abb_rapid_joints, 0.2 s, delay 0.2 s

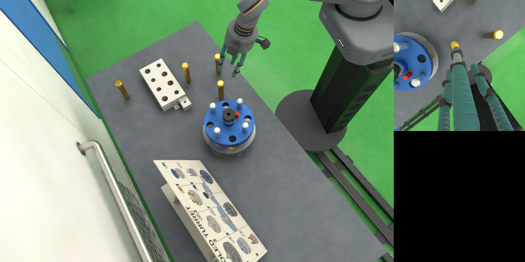R joints 32 -56 25 127 -31 23 24, 531 17 222, 23 -6 -97, 28 -95 12, 52. Torso joints 873. Base. Camera 729 669 1122, -1 -43 -90, -96 25 -11
MoveAbsJ [32.4,-56.0,24.7,126.5,-31.1,22.6,23.9], vmax, fine, tool0;
g_MoveTo 52.4;
Set_torso [873.1];
Set_base [0.0,0.0,0.0];

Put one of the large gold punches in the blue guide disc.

MoveAbsJ [38.9,-45.1,31.4,118.5,-11.7,28.7,-16.2], vmax, fine, tool0;
Set_base [0.0,0.2,0.0];
